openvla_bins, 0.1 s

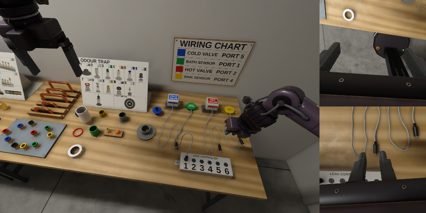R 311 113 646, -3 43 90, 100 8 -1, 21. L -278 -97 394, 0 67 74, 100 5 -4, 110. Base. Camera 715, 0 -67 -75

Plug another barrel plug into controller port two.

128 136 138 115 129 129 50 128 128 128 128 128 128 255 128 128 128
